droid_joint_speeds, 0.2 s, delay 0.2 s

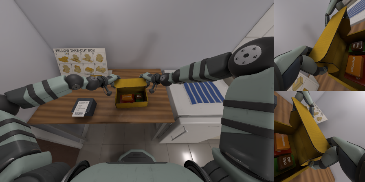R joints 134 11 16 106 -17 13 -41, 570 -45 166, 23 23 -95, 73 60 32, 54, tips 12 5 104, 18 72 105, 3 70 105, -10 71 102. L joints 104 55 74 114 31 18 -69, 556 134 167, 26 -19 -95, -81 48 -32, 38, tips 12 -18 104, 17 -70 105, 3 -67 105, -10 -66 102. Torso joints 757. Base. Head 0 52. Camera 130 1 633, 62 0 -79, 0 -100 0

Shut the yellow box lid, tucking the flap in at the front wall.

[-0.09, -0.03, -0.02, 0.06, 0.00, 0.13, -0.05, 0.46, 0.001, 0.049, 0.000, 0.001, -0.013, -0.002, 0.001, -0.012, 0.000, 0.000, -0.020, 0.000, -0.14, -0.01, 0.03, 0.05, 0.02, 0.12, 0.00, 0.49, -0.003, 0.005, 0.000, -0.002, -0.008, -0.001, 0.000, -0.006, -0.001, 0.000, -0.006, 0.000, 0.004, 0.000, 0.000, 0.00, 0.00, 0.00]
